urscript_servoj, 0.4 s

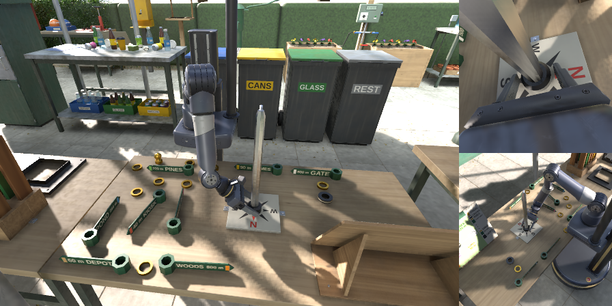R joints -19 72 87 82 50 29, 446 308 30, -10 76 -64, 99 13 -1, 72. Torso joints 439. Base. Camera 1164 308 729, -84 -11 -54, -13 99 0
servoj([-0.3249, 1.2485, 1.5175, 1.4370, 0.8640, 0.5052])
rq_move(87)
set_torso([0.439])
set_base([0.000, 0.000, 0.0000])

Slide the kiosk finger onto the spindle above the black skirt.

servoj([-0.2768, 1.1868, 1.5627, 1.3808, 0.8842, 0.5231])
